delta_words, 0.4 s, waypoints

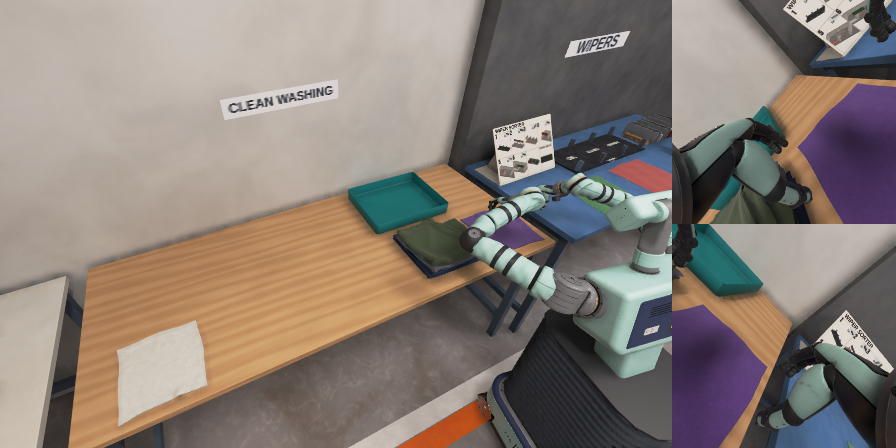R 864 914 1187, -5 99 11, -35 -12 93, 58, tips 12 4 105, 18 74 106, 3 75 106. L 671 914 1109, -5 99 11, 36 12 -92, 58, tips 12 -4 104, 18 -74 106, 3 -74 105. Base. Camera 1064, -1 65 76, 100 2 0

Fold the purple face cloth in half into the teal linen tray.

R left 12 down 63 away 30 tipnear 6 ccw 2 tipright 3 open 1t500500500i500500500m500500500 L left 11 down 62 away 25 tipnear 6 ccw 2 tipright 3 open 1t500500500i500500500m500500500 B500500500
